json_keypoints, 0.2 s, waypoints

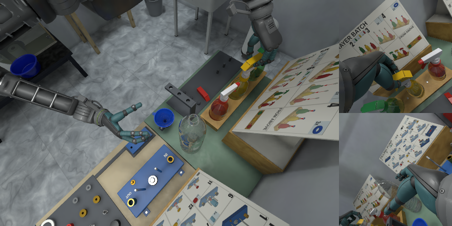R 457 -341 232, 52 86 4, 86 -52 0, 95, tips 15 -8 124, 21 101 126, 4 102 125, -13 102 121. L 607 79 250, 0 0 -100, -98 18 0, 18, tips 15 -28 124, 24 -61 126, 6 -62 125, -11 -43 56. Base. Camera 693 -392 710, -34 24 -91, 73 68 -9
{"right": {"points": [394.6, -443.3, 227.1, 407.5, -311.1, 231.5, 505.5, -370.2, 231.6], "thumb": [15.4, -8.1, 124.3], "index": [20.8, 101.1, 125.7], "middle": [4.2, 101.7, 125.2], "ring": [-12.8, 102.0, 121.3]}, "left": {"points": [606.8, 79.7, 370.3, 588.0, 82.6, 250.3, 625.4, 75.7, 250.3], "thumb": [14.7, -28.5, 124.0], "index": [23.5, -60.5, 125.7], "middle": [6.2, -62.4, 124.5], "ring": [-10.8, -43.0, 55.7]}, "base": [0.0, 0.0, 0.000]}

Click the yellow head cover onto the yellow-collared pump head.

{"right": {"points": [393.9, -442.4, 227.5, 407.3, -310.0, 231.9, 505.6, -370.1, 231.5], "thumb": [15.6, -8.7, 124.0], "middle": [3.6, 102.8, 124.8]}, "left": {"points": [606.5, 80.2, 369.9, 594.9, 81.3, 249.9, 618.0, 77.2, 249.9], "thumb": [17.0, -48.3, 118.1], "index": [21.8, -50.2, 122.2], "middle": [6.1, -55.6, 122.2], "ring": [-10.8, -43.0, 55.6]}, "base": [0.0, -0.2, 0.000]}
